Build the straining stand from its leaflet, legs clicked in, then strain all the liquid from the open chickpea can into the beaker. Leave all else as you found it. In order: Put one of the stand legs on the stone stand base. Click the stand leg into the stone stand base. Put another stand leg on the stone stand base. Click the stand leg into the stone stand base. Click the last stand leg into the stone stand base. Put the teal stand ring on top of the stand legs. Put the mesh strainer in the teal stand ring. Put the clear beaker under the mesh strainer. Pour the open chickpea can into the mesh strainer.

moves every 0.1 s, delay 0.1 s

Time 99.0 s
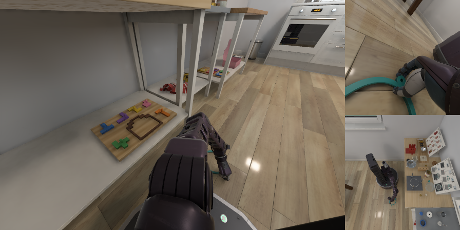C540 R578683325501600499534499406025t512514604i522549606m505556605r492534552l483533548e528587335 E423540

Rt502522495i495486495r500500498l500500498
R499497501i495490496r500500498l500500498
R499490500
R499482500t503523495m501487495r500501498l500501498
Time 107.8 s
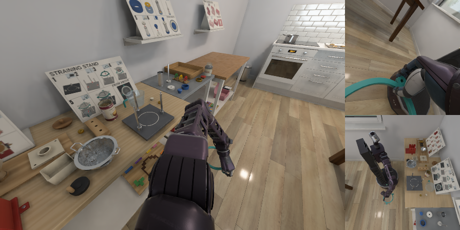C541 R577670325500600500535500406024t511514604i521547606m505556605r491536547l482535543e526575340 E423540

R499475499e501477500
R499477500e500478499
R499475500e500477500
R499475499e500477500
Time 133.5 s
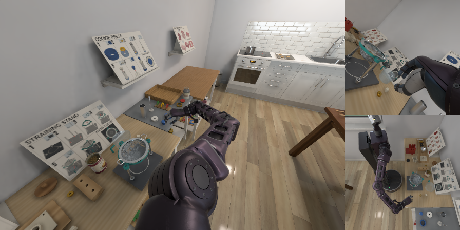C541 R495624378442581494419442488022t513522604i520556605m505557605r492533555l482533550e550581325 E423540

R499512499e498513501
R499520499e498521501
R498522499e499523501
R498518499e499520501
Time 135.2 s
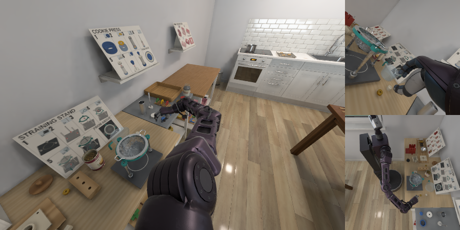C541 R477626384448585490417447484028t513519604i520559605m505560605r492533555l482533550e535580335 E423540

R441502495508489494500
R441501492510488494500
R441502489510487494500
R439501486511485494500
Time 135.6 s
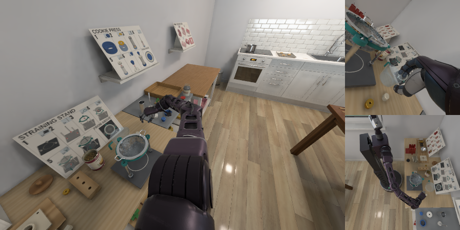C541 R455627384457590491416457467028t513519604i520559605m505560605r492533555l482533550e518579340 E423540

R438501483512484494500
R439498481513484494500
R442497479514485494500
R446494478514485494500
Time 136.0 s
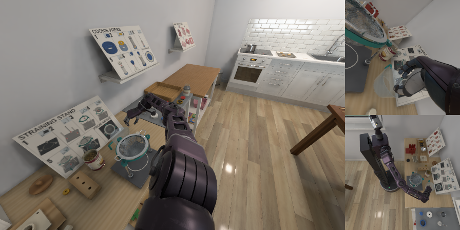C541 R433629379466594497422470445028t513519604i520559605m505560605r492533555l482533550e499581341 E423540

R449493477514485493500
R455492476514485493500e461489494
R459491475515486492500e468487494
R465489474516487492500e476488496
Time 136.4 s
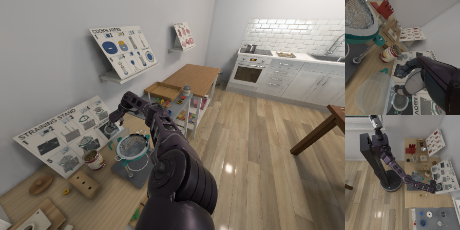C541 R414627372475596508433489427028t513519604i520559605m505560605r492533555l482533550e483579338 E423540

R470488474516488491500e479488495
R477487474516490490500e486485498
R484487474516492489500e490485500
R492488476516494489500e496484502
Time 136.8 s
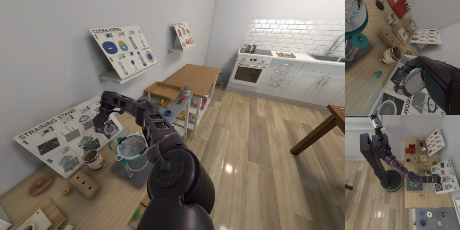C541 R403623363484596525446512417028t513519604i520559605m505560605r492533555l482533550e475574337 E423540

R498491477517495489500e498483503
R504497481517495488500e499483502
R509504483516494487500e498485501
R513514486513490487500e496489500
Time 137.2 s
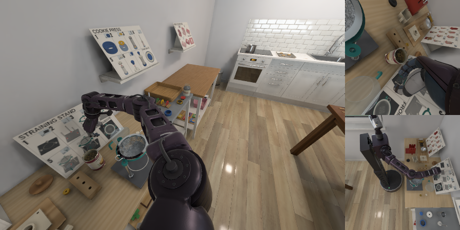C541 R401620356496589545455538419028t513519604i520559605m505560605r492533555l482533550e474567338 E423540

R516522490510487488500e497495500
R518527493506484488500e497500499
R518528495502483489500e497504498
R518531498500482490500
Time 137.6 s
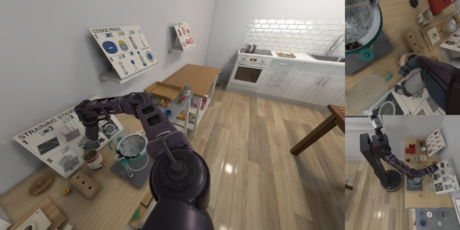C541 R407626352502582557475556421028t513519604i520559605m505560605r492533555l482533550e473564338 E423540

R517533502498482491500
R513532507498487493500
R508528511499493496500
R503519509
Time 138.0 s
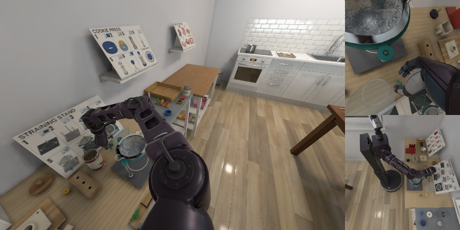C541 R412638353499583556500556417028t513519604i520559605m505560605r492533555l482533550e471569337 E423540

R501509505
hold
hold
hold
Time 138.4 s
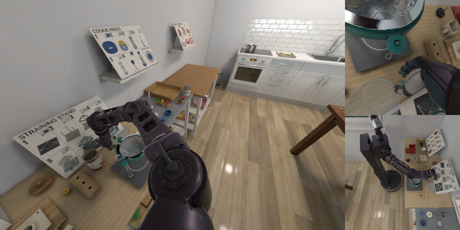C541 R413644356499583556502556417028t513519604i520559605m505560605r492533555l482533550e470571335 E423540

hold
hold
R502498499
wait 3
R500506503
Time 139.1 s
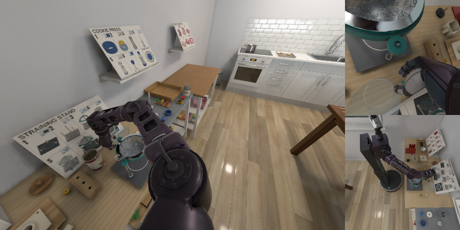C541 R413643356499583556502556417028t513519604i520559605m505560605r492533555l482533550e470571335 E423540

R500512506t500503500i500497500m500497500
R500516508i500499500m500498500
R500515508i500498500m500497500
R500513508500499500500t500502500
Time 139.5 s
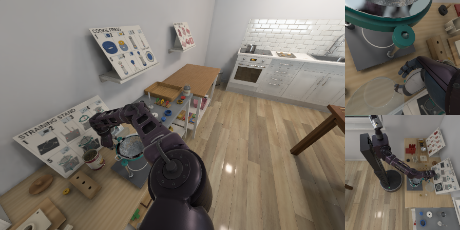C541 R413648358499583556502556417024t513521604i520558605m505558605r492533555l482533550e469573334 E423540

R501511506t500500501m500499500
R501506503t500503500i500499500m500498500
R501502501500500501500t500499500i500501500m501500500
Rt499500500i500500501m500501500
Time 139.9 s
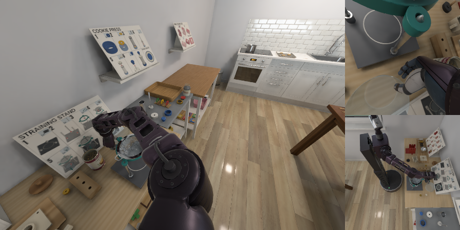C541 R413651361499583556503556417020t513523604i520557605m505556605r492533555l482533550e466576332 E423540

Rt500504500i500496500m500495500
Rt500504500i500495500m500495500
Rt500504500i500494500m500495500
Rt500504500i500495500m500495500
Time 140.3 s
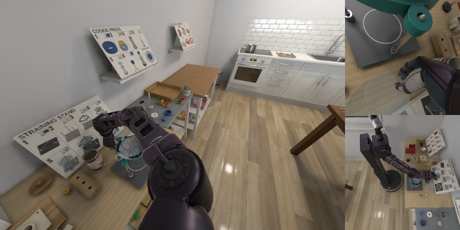C541 R413652361498583556503556417014t513526604i520553605m505552605r492533555l482533550e466576332 E423540

Ri500495500m500495500
Rt500504500i500494500m500495500
Rt500502500i500494500m500495500
Rt500499500i500494500m500495500
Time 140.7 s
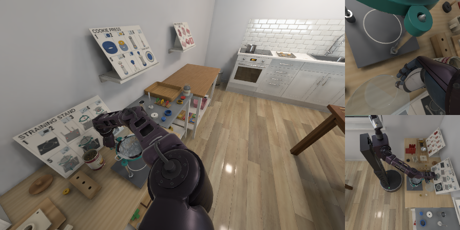C541 R413652361498583556503556417005t513529605i520547606m505546605r492533555l482533550e466576332 E423540

Rt500503499i499498499m500499499
Rt501509497i499498498m499498498r500501498l500500498
Rr500500497
Rt501510498i500497498m500496499
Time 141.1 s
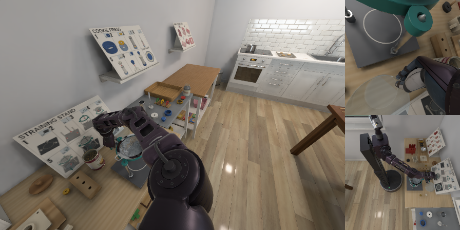C541 R413652361498583556503556417002t513530604i520544606m505545605r492534554l482533549e466576332 E423540

Rt500508498i499496498r500500498l501500498
Rr500500498
Rr500500498l500500498
hold
R501494499m499496498r500501498l500500498
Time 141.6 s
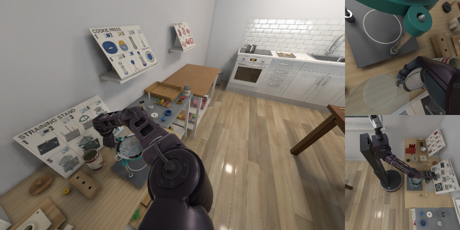C541 R413651361498583556503556417001t513531604i519544605m506545606r492533551l482533546e466576332 E423540

R500483500
R501476510500498500500
R502475527500495500500
R512478541500491500500i500496499r500501499l500501499
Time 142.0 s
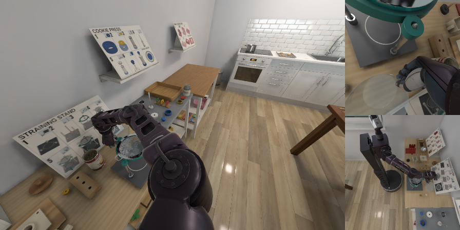C541 R413647362498583555503556417001t513531604i519544605m505545605r492534549l482533545e467574333 E423540

R524479545501487500500
R539480542501485500500
R548480538501484500500
R554481532500485500500
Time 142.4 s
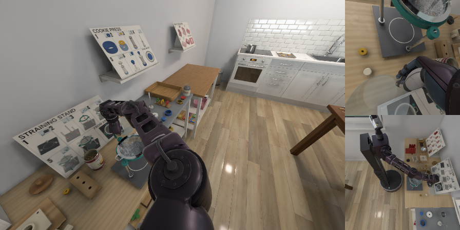C541 R421639378490583554515555418001t513531604i520544605m505545605r492535548l482534544e470571335 E423540

R556482526500486500500
R559484519500487500500
R562486512501488500500
R563489505501488500500
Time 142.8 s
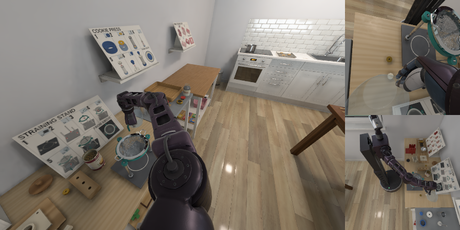C541 R441633389479583551531555423001t513531604i520544605m505545605r492535548l482534544e489566343 E423540

R564491498500487500500
R563494491500487500500
R562496484500486500500
R560498478500486500500
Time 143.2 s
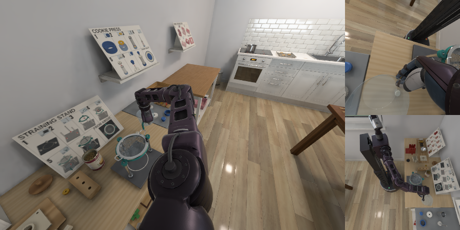C541 R464630389471583548543556429001t513531604i520544605m505545605r492535548l482534544e513559344 E423540

R559500473499485500500
R555502468499485499500e551482481
R552505463499484499500e548483478
R546507458500483500500
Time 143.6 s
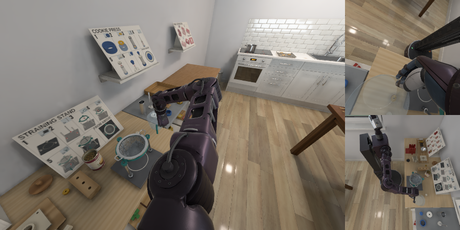C541 R486630380462583542556556439001t513531604i520544605m505545605r492535548l482534544e534551339 E423540

R542508453500482500500
R534509449500481500500i499497499m500495497
R527511445499480500500
R516513443499480500500e517491485
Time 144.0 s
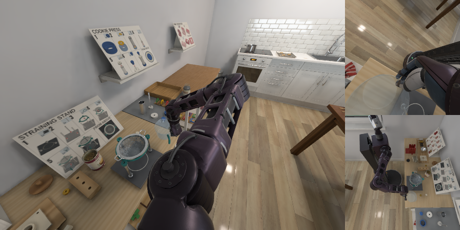C541 R502633363454583532568556453001t513531604i520544605m505544605r492535548l482534544e548544330 E423540

R506514440499480500500e510497491
R493515441499481500500e499505501
R482515442500482500500e490511510
R471515449500484500500e480519519
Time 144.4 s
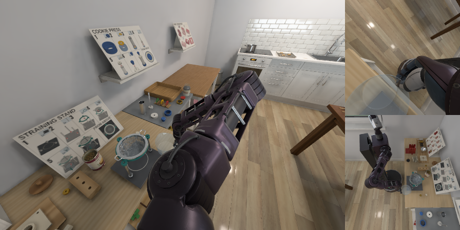C541 R505638341447583519578556472001t513531604i520544605m506544605r492535548l482534544e553542326 E423540

R463514456500486500500
R460511472499490500500
R462507492
R467504506500498500500
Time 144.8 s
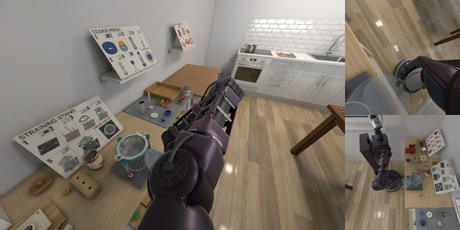C541 R493644324445583509582556487001t513531604i520544605m506544605r492535548l482534544e543550335 E423540

R471503512
R479502509
R488500505
hold
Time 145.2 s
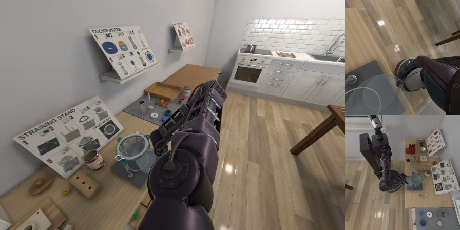C541 R482645327445583508582556488001t513531604i520544605m506544605r492535548l482534544e534554339 E423540

hold
hold
hold
hold
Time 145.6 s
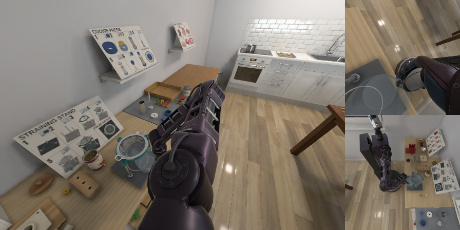C541 R481645328445583508582556488001t513531604i520544605m506544605r492535548l482534544e533554339 E423540

R499500499
R499501499t501508498i499498499
hold
hold
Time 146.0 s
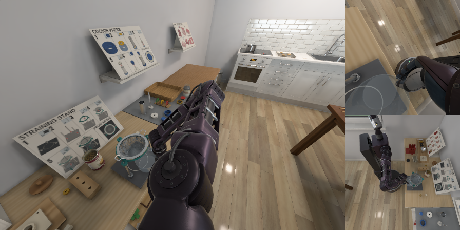C541 R481646328445583508582556488001t513531604i520544605m506544605r492535548l482534544e533554340 E423540

hold
R494500502
R488500505
R482501508
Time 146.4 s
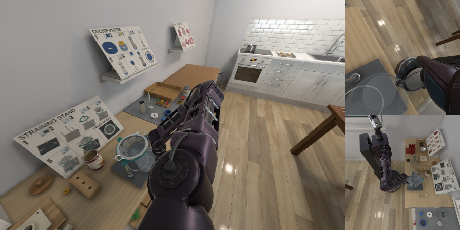C541 R480646328444583508582556488001t513531605i520545605m506544605r492535548l482534544e533554340 E423540

R482501507
R483502507
R485501506
R488502505
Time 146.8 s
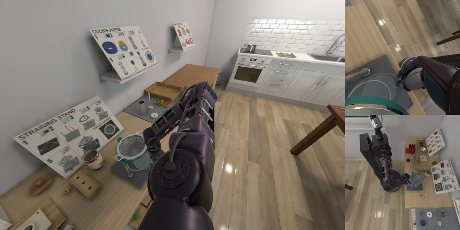C541 R474647331445583508582556488001t513531605i520545605m506544605r492535548l482534544e528556341 E423540

R490502504t500506498m499496498
R494501502500500500500t500502500i500499500m500499500
R497500501t500499500i500501500m500501500
Rt500497500i500503500m500504500
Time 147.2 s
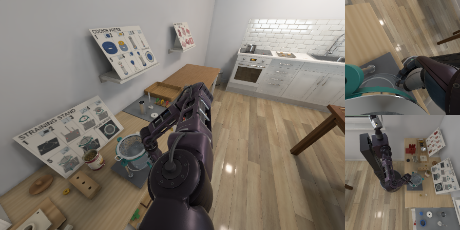C541 R471647333445583508582556488002t513530605i520545606m505545605r492535548l482534544e525557342 E423540

R499500499t500496500i500506500m500505500
Ri500505500
Rt500499500i500504500m500504500r500500502l500500501
Rr500499504l500500503
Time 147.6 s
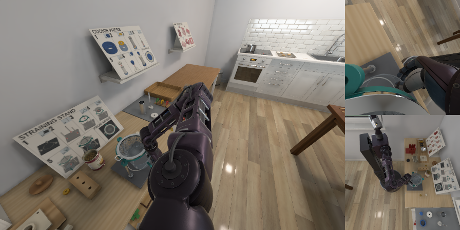C541 R470647333445583508582556488011t513526605i520550605m506549605r492535548l482534544e525557342 E423540

Rl500499502
R498499500501500503500r500500503l501498503
R496498500501500506500r500500502l501499503
R494498500501500509500
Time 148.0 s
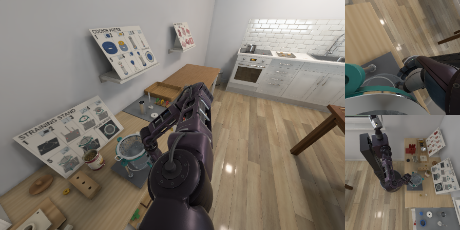C541 R470647333443582508581558489012t513527605i520551605m505552605r492534553l482533547e525557342 E423540

R494499499501500510500r500500502
R494499500502500511500l500500501
R494500500502500511500t500498500i500502500m500502500l500500501
R493499500502500512500r500499501l500500501
